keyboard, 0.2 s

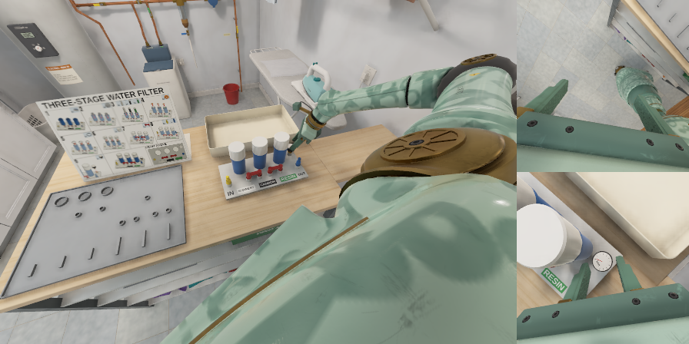R 149 493 530, -39 91 12, 31 0 95, 43. L -527 243 -196, 0 100 0, 73 0 69, 110. Base. Head -43 52. Camera 577, 0 79 61, 100 0 0

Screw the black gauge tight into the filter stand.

R> d22 r18 s11 k1 l3
